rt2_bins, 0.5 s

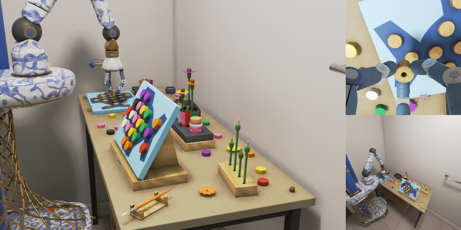R 394 60 94, -1 -1 -100, 69 72 -1, 19, tips 0 -17 146, 16 9 146, -14 8 146. Base. Camera 136 -1714 535, 28 91 -30, 96 -29 -1

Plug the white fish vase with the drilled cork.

0 172 214 138 129 129 130 247 128 128 128 128 128 128 128 128 128 128 128 128
